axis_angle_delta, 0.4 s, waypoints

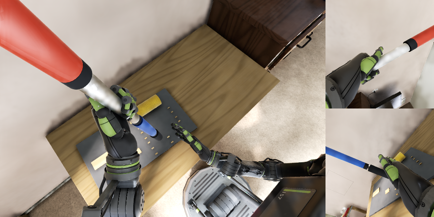R 441 106 976, 47 88 4, 88 -47 -4, 30, tips 60 102 74, 27 142 98, 4 152 103, -17 143 99, -39 120 89. L 536 145 1414, 14 -89 44, -98 -20 -8, 0, tips 64 -97 78, 21 -32 67, 5 -31 57, -11 -29 51, -28 -39 66. Base. Camera 387 213 1668, 29 -25 -92, -66 -76 0

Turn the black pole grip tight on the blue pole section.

right position: 3.5 2.6 -2.2; rotation: -0.60 0.05 0.80 0.7; gripper: 3.0; thumb: -0.4 0.2 0.0; index: 0.0 0.0 0.0; middle: 0.0 0.1 -0.1; ring: 0.0 0.1 -0.1; little: -0.1 0.3 -0.4
left position: -0.1 -1.7 0.1; rotation: 0.99 0.11 0.01 0.4; thumb: 0.0 0.1 0.2; index: 0.0 -0.1 -0.4; middle: 0.0 -0.4 0.0; ring: 0.0 -0.2 -0.2; little: -0.1 -0.1 -0.3
base: 0.0 0.0 0.0
